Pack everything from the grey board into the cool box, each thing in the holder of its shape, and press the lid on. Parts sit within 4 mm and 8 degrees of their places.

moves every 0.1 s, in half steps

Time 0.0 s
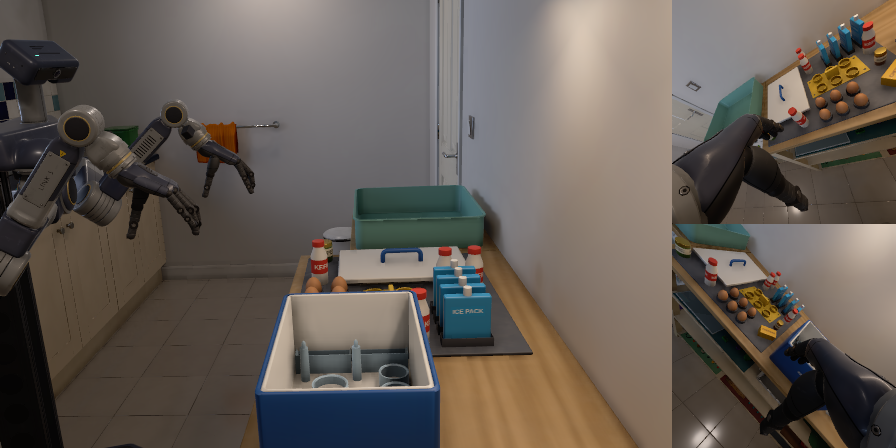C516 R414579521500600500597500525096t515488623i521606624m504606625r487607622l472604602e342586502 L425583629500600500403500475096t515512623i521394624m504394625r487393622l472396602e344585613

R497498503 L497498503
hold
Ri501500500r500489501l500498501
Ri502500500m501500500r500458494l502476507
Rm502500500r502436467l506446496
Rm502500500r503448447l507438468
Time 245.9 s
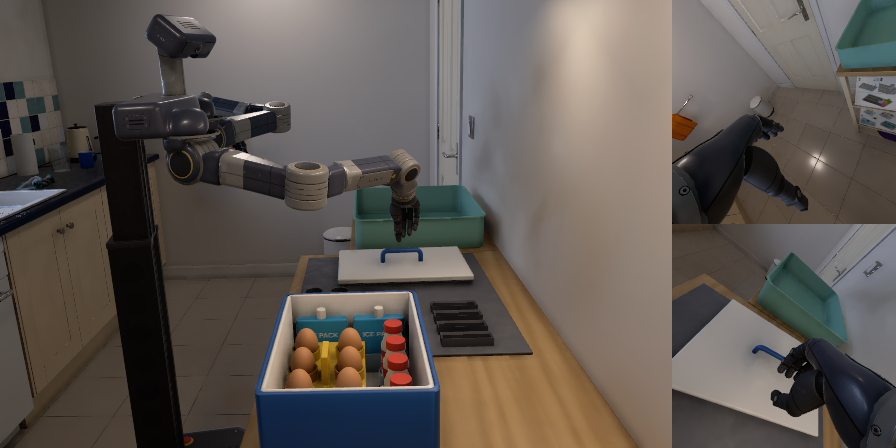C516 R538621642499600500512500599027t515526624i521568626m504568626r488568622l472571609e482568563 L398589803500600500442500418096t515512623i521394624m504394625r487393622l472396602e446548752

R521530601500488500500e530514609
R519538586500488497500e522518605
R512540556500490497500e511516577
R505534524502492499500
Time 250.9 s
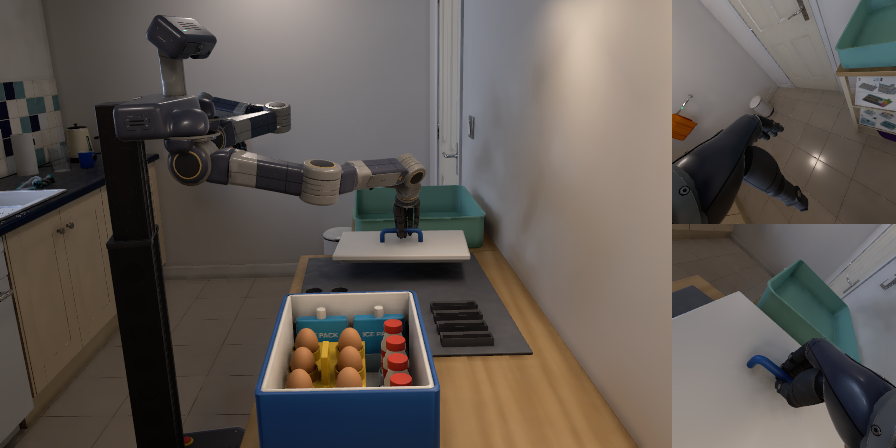C516 R540627660500600500502500600000t516543623i521554624m504550624r488555620l473558609e487570581 L398589803500600500442500418096t515512623i521394624m504394625r487393622l472396602e446548752

hold
R497498497
R497500497i496486494l500496499
hold
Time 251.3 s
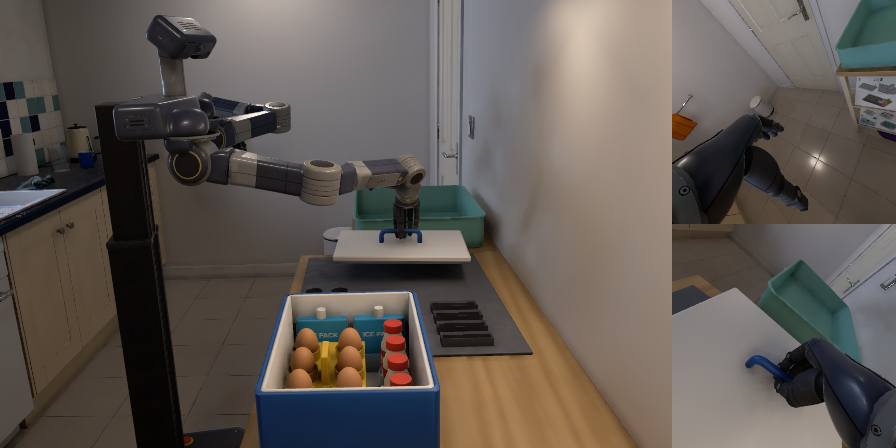C516 R540627660500600500502500600000t517542623i524553624m505549624r488555621l473558609e486571581 L398589803500600500442500418096t515512623i521394624m504394625r487393622l472396602e446548752

hold
Rt500523489i497484493
hold
R497490497500502500500
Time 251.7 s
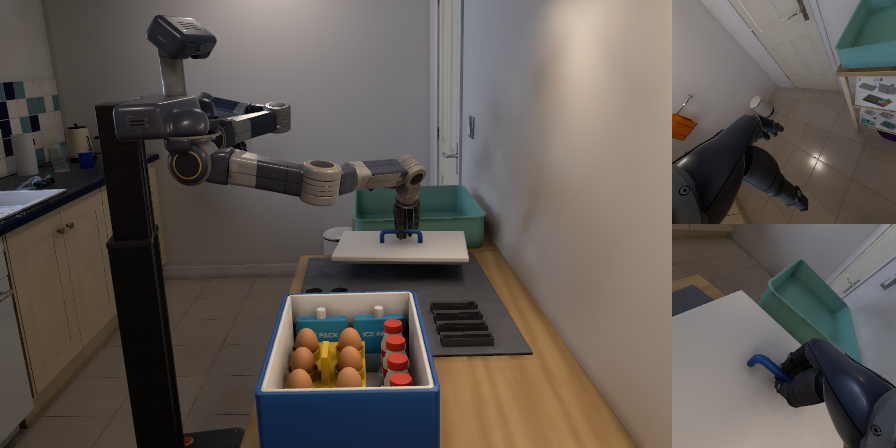C516 R540627660500600500502500600000t516543623i521554625m505549624r488555620l473556609e486571581 L398589803500600500442500418096t515512623i521394624m504394625r487393622l472396602e446548752

R497482497500506500500
R495470488500512500500
R492456475500518500500
R489444454502524499500
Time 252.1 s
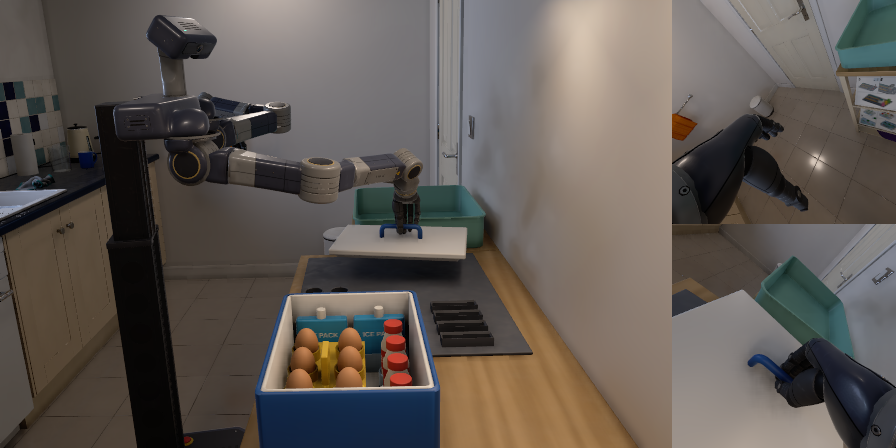C516 R540622658500600500510500599000t516543623i520554625m505549624r488555620l472556609e486568576 L398589803500600499442500418096t515512623i521394624m504394625r487393622l472396602e446548752

R483440428502528499500e479460415
R478446408500528500500i499483492r499500500l502498499
R476456399500526500500
R475464395500522500500e452478412
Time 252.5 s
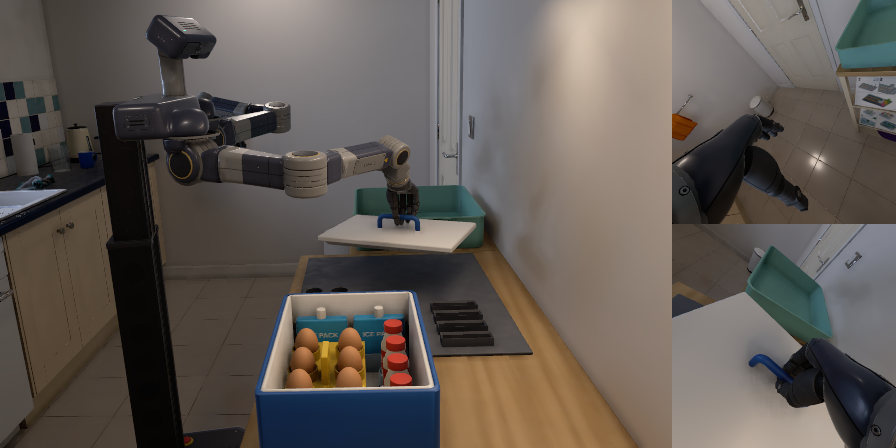C516 R536611640501600500530500595000t515543622i516554624m504549624r488555620l473555609e479561556 L398589803500600500442500418096t515512623i521394624m504394625r487393622l472396602e446548752

R475470392501518502500t502522490i503481492r500499500l501500500e446480417
R475474392500516503500m500496498l499501501
R475476392500516500500
R474480390500518500500i499484493r501498500l499498500e432494434
